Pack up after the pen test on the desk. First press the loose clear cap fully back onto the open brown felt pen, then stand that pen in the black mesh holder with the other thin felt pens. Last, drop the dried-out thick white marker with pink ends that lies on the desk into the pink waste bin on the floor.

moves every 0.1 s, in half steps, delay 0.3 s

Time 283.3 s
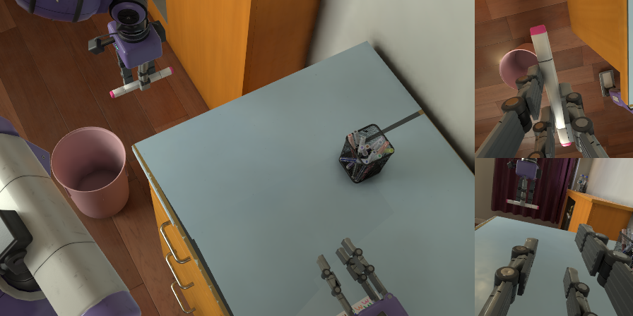C563 R559768333451500587587500549039e540730223 L456780441500600499549499413014e379684424

L454588520
L457590517
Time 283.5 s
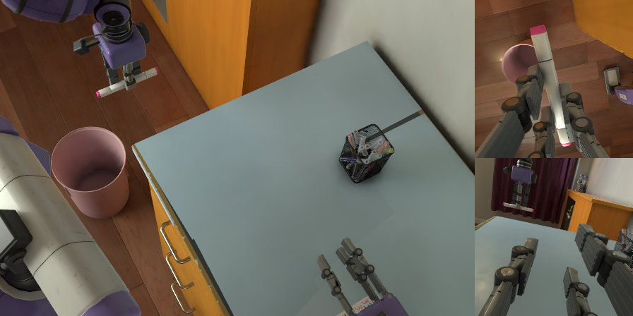C563 R559768334451500587587500549039e540730223 L450785443500600500549499413014e379683423

L457590517
L457590517
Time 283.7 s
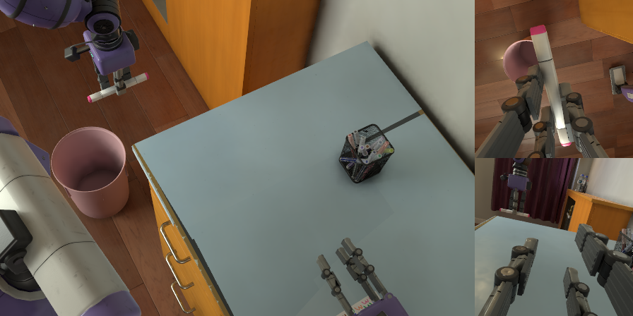C563 R559768333451500587587500549039e540730223 L444795446500600500549500413014e379683424

L457590517
L457592517
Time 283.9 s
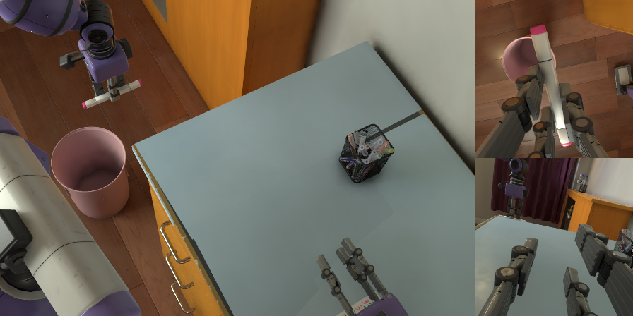C563 R559768334451500587587500549039e540730223 L439805448500600500549500413014e380687426

L458592518
L457590517
